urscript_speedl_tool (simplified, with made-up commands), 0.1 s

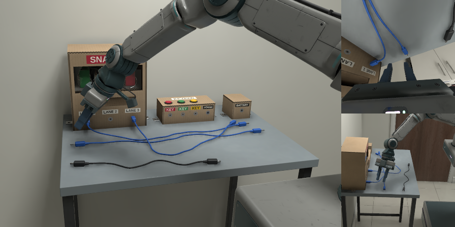R -243 377 937, -54 84 9, -16 0 -99, 32. Camera 441, 1 34 94, 100 -3 0

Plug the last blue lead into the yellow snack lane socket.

speedl(in_tool([0.004, 0.067, 0.010, -0.52, 0.17, -0.91]), a=5)
rq_move(181)
